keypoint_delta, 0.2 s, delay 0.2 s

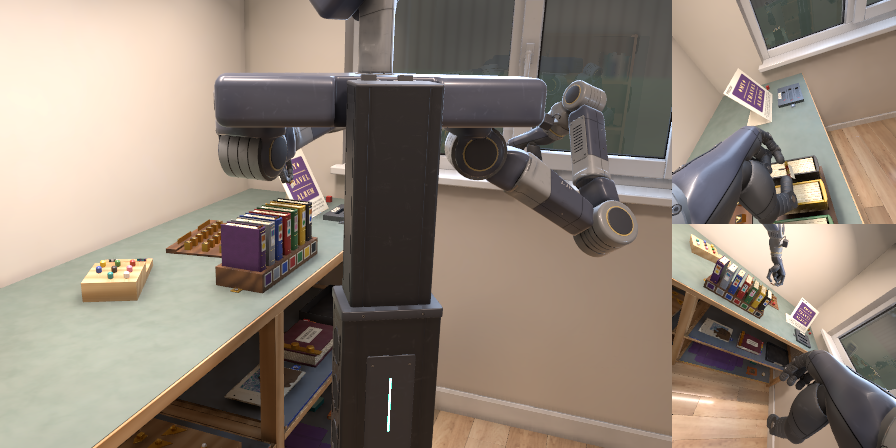R 436 300 1460, -2 99 14, -72 -11 68, 50, tips 15 14 124, 21 79 125, 4 79 125, -13 80 122, -27 82 109. L -122 376 1708, 30 95 -8, -12 -4 -99, 10, tips 17 -29 107, 18 -63 108, 7 -45 63, -10 -43 56, -22 -42 51. Base. Camera 590, 0 28 96, 100 -2 0

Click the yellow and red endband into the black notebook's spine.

R500500500503500497496500503t500500500i500501500m500500500r500500500l500500500 L535529517499498500506496478t501497498i501503499m500500502r500501502l500500500 B500500500
